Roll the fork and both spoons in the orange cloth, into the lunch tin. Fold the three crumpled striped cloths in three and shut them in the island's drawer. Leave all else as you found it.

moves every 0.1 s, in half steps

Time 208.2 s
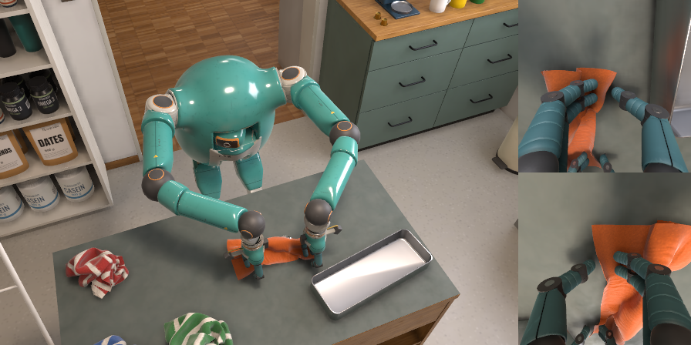C550 R490808417500600500461500592026t500478645i512520646m488522647e423752451 L534808426500600500530500405019t500519645i512482646m488482646e559749496

Ri500495500m500495500 Lm500504500
Rt500505500i500495500m500494500 Lt500495500m500505500
R502504498t500505500i500495500m500495500 Lt500495500i500505500m500505500
Rt500505500i500495500m500495500 Lt500495500i500505500m500505500
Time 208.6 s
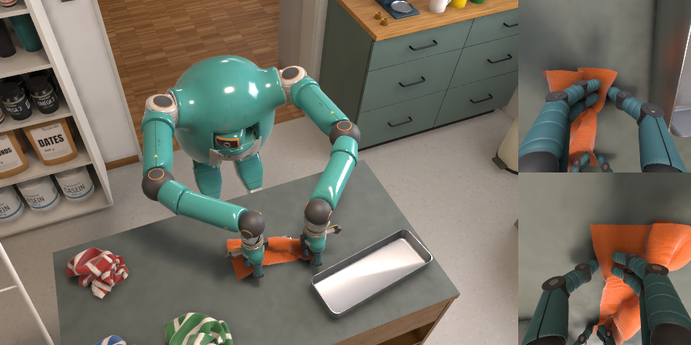C550 R490808417500600500461500592016t500484645i512519647m488516647e423752451 L534808427500600501530500405009t500512645i512487647m488484647e559749496

Rt500505500i500499500m500495500 Lt500495500i500505500m500501500
Rt500505500m500495500 Lt500495500i500505500
R501504496t500505500m500495500 Lt500495500i500505500
Rt500505500m500494500 Lt500495500i500505500
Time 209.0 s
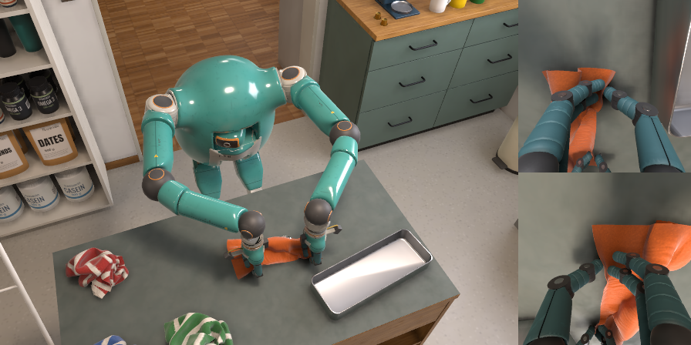C550 R490808417500600500461500592008t500490645i512520647m488510647e424752451 L534808426500600500530500405001t500506645i512493647m488484647e559749496

Rt500505500m500494500 Lt500495500i500506500
Rt500505500m500494499 Lt500495500i500506500
Rt500505500m500494499 Lt500496498i500505498m500505499
Rt500505500m500494499 L501506496t500489494i500511495m500510497
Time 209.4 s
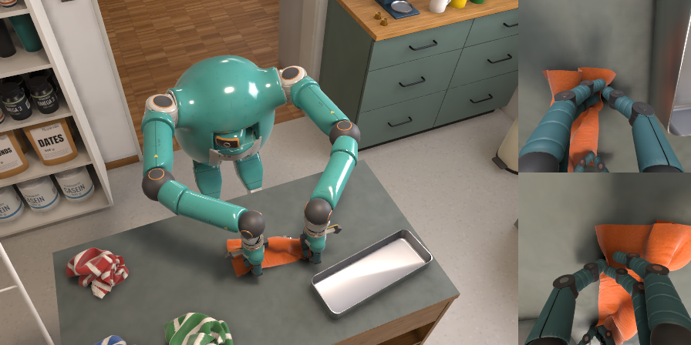C550 R490808417500600500461500592001t500495646i512520647m488506647e424752451 L534808426500600500530500405000t500504646i512493648m488486647e559749496

Rm500494500 Lt500483490i500516492m500515494
Rt500506497i500494498m500495498 L502504498t500482490i500517492
Rt500512494i500489497m500489495
Rt500518490i500485495m500484492 Lt500484491
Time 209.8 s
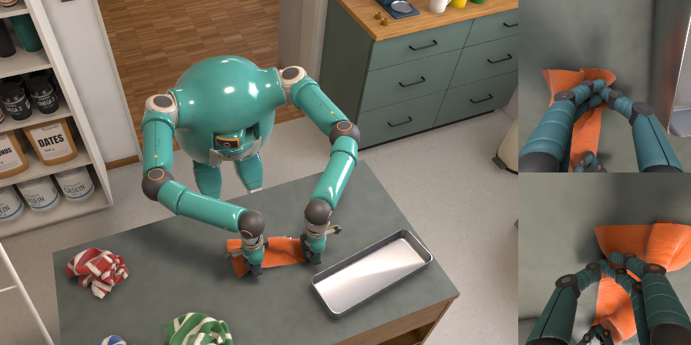C550 R490808417500600500460500592000t500498645i512513645m488505647e423752451 L534808426500600500530500405000t500502645i512494647m488490645e559749496

L502504498
hold
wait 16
R500494500 L500494500
R500484502 L500484502
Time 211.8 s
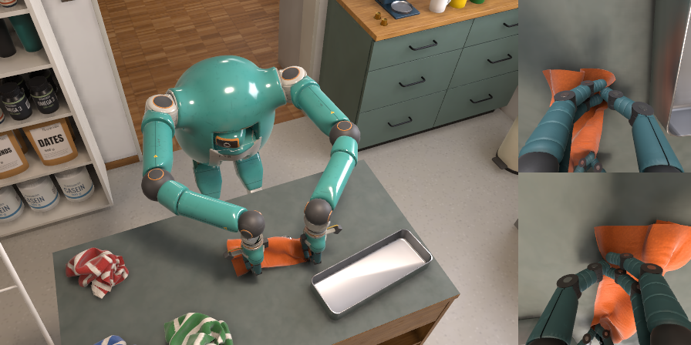C550 R490807417500600500461500592000t500500644i512510645m488504647e423752451 L534807426500600500530500405000t500502645i512495647m488490645e559749496

R501478504m500485493 L499476504m500510496
R499476506 L497474507
R498476509 L496474509
R496474509500500502500 L496474511500500502500
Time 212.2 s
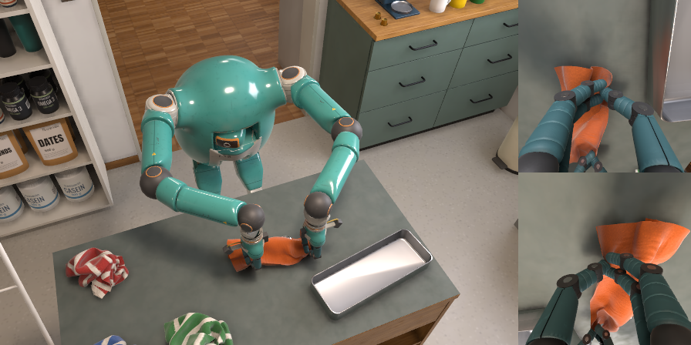C550 R490801418500600500461500592000t500500644i512510645m488504647e423750451 L533802428500600500530500405000t500502645i512495647m488491645e560746497

R494470513 L494470513
R495468517500502500500 L495468517
R494466522 L492468522
R492468524500502500500t500514492 L490468524
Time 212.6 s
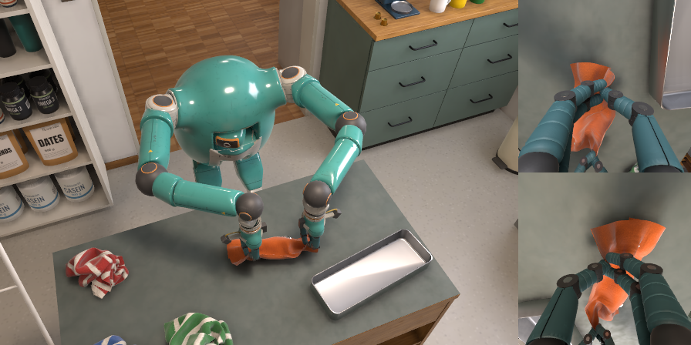C550 R488793423500600500462500592000t500500644i512510645m488504647e419745451 L531794433500600500530500405000t500502645i512495647m488491645e564741500

R491470526 L491468526
R489472529500502500500 L491474528
R489478529500504500500i500492497e480482502 L492480530500500500500
R490484531500504500500e480486502 L490484531498500498500
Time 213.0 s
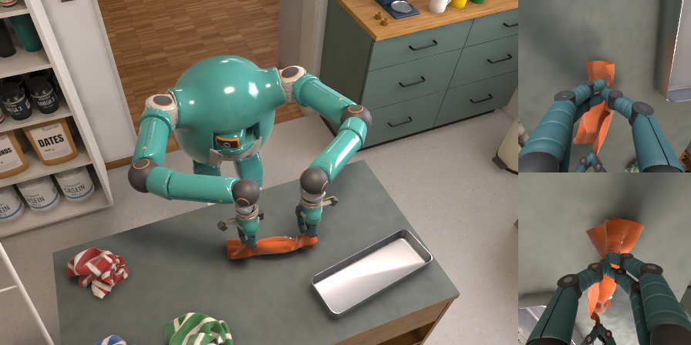C550 R486789429500600499464501593000t500501644i512510645m488504647e416743451 L530789438500600499530499405000t500502645i512495647m488491645e567739503

R490488531498502498500m500484492e474486503 L488488533496500499500
R488490535496502499500e474488503 L488490535496500499500
R487490537494502499500e472494501 L487492539496500499500
R487494537496504499500e472498501 L487494539496500499500
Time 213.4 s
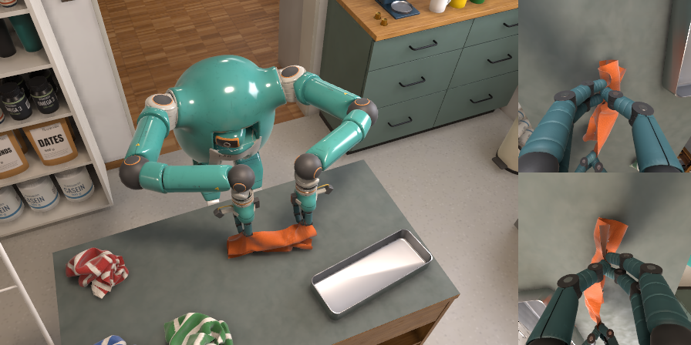C550 R483787436501600495465505594000t500501644i512509645m488504647e410740452 L527788446501600495530495405000t500502645i512495647m488491645e572736507

R486496535496504499500e478496502 L489496537496500499500
R490488532493502497500 L488488533493500497500
R488502531494502499500 L490502534493500497500
R489506529493502497500 L490506531493500497500
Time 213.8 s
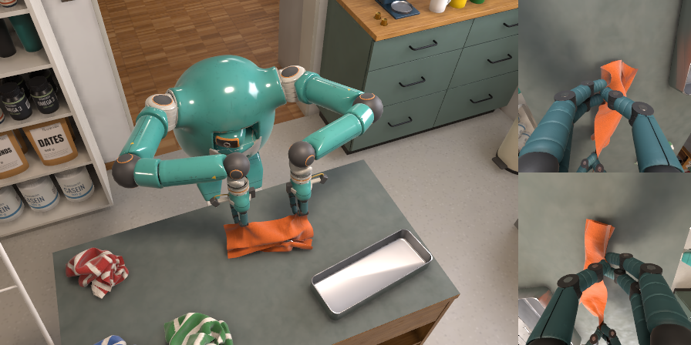C550 R481786443503599490467511594000t500501644i512509645m488503647e406739452 L525786454503599490530489405000t500502645i512495647m488491645e576734511

R491506528493502495500t500514492 L491506528493500497500
R491508528493502497500 L491508528493500497500
R491512526491502498500 L491512528491500498500
R493514526491502498500 L491516526491500498500
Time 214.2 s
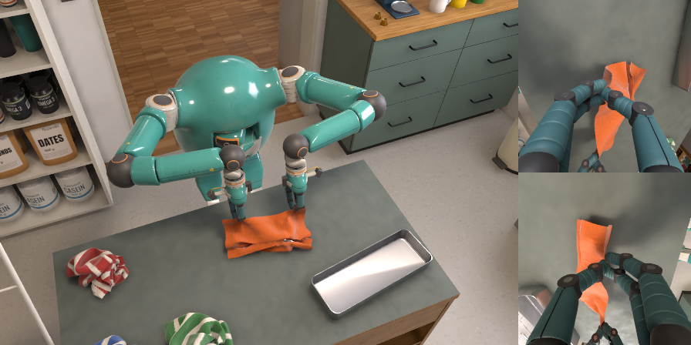C550 R479788449506598483469518593000t500501644i512509645m488503647e402739453 L522788459506598483529482406000t500502645i512495647m488491645e578734514

R492518524491502498500 L492518524491500498500
R492522524491502498500 L492520522491500498500
R494524524493502497500 L492524522493500497500
R496524519493502495500 L494524522493500497500
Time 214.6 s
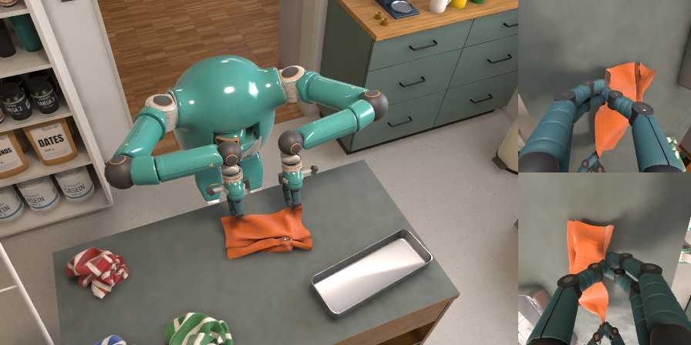C550 R478793454508597477471524593000t500501644i512509645m488503647e400740453 L521793464508597477529476407000t500502645i512495647m488491645e580735515

R496516511 L498516513
hold
R500500500
hold
L498500500
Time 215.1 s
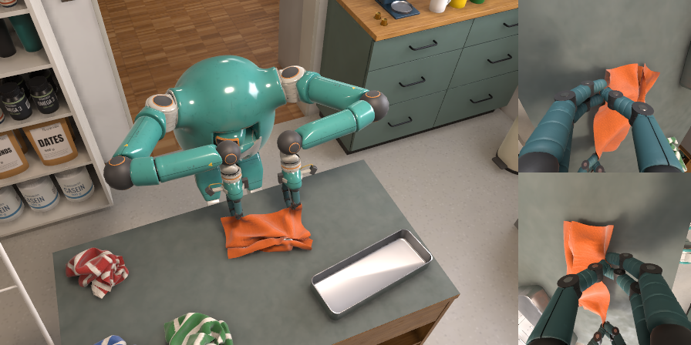C550 R477794455509597476471525592000t500501644i512509645m488503647e399741453 L521794465508597476529475408000t500502645i512495647m488491645e581736516

hold
hold
hold
L500500500498500500500
hold
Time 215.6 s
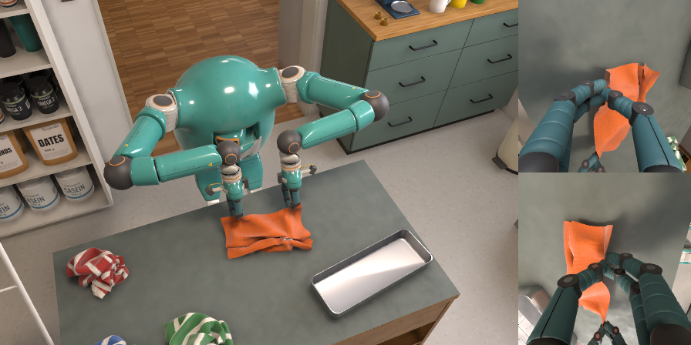C550 R477794455509597476471525592000t500501644i512509645m488503647e399741453 L520794465508597475529474408000t500502645i512495647m488491645e581736516

R500500500498500500500
hold
hold
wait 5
R498504509 L499504506502500500500
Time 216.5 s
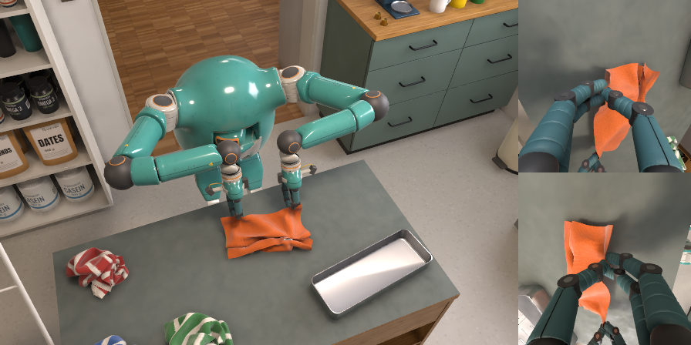C550 R477794455508597475471526592000t500501644i512509645m488503647e399741453 L520794465508597475529474408000t500502645i512495647m488491645e581736516

R495510515502500502500 L496508513
R493512518 L495512517502500500500
R493512518502500502500 L495512517502500502500
R495512515e496498501 L495512517502500502500e503496506
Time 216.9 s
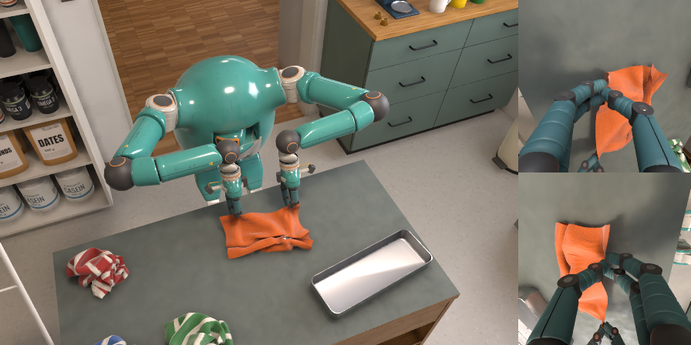C550 R476796458508597477471525592000t500501644i512509645m488503647e399742452 L520797468508597477529476408000t500502645i512495647m488491645e581737516

R495512517502500500500 L495510517
R493510518502500500500 L495510517502500500500
R493512518502500502500 L497512517
R495512515502500502500 L497512517504500501500
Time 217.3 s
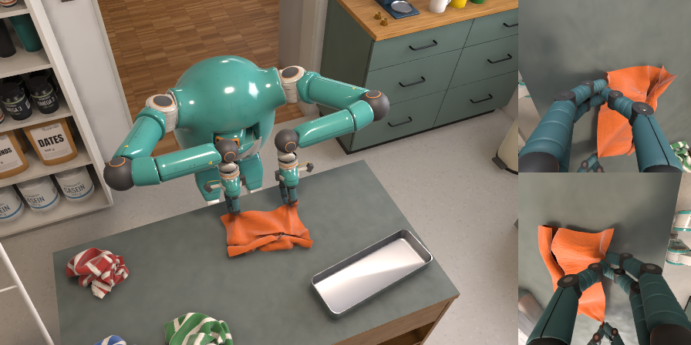C550 R475799462507597478471523593000t500501644i512509645m488503647e399742452 L519799472508597478529477407000t500502645i512495647m488491645e582736516

R495510517504500501500 L495512517
R493510518 L495510515
R495510515 L495510515502500500500
R496508509
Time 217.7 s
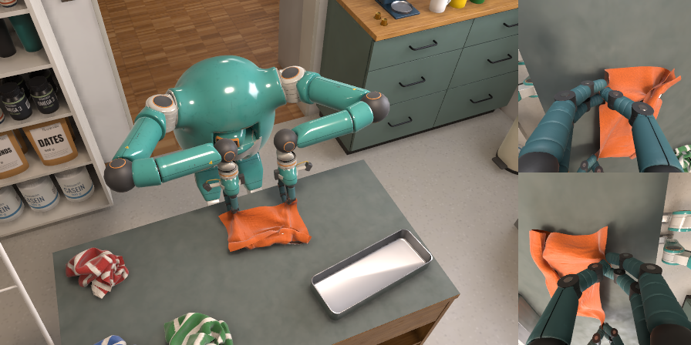C550 R474801466507598480471522593000t500501644i512509645m488503647e399743452 L518801476507598480529479407000t500502645i512495647m488491645e582737516

hold
R500500500 L500500500
hold
hold
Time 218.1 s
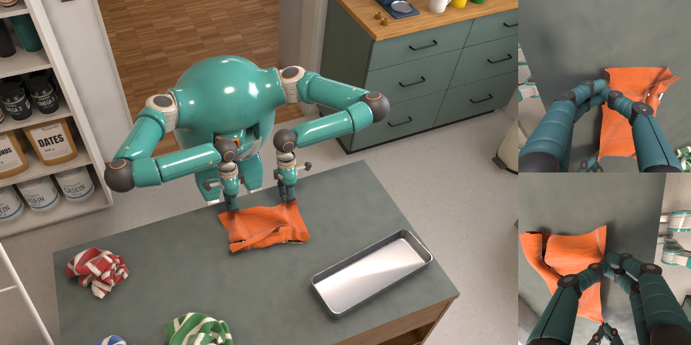C550 R473802466507598480471521593000t500501644i512509645m488503647e399744452 L517802476507598480529479407000t500502645i512495647m488491645e582737516

hold
hold
hold
hold
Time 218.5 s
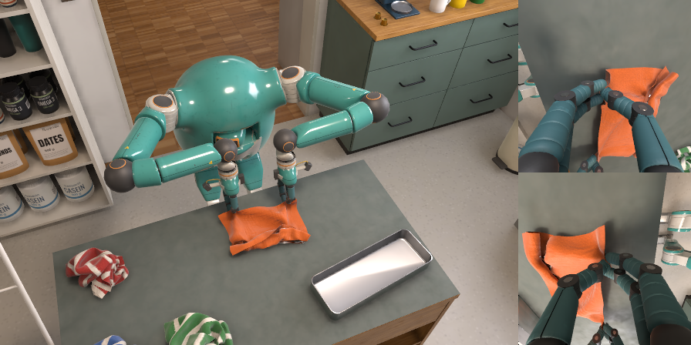C550 R473802466507598480471521593000t500501644i512509645m488503647e399744452 L517802476507598480529479407000t500502645i512495647m488491645e582737516

hold
hold
hold
hold
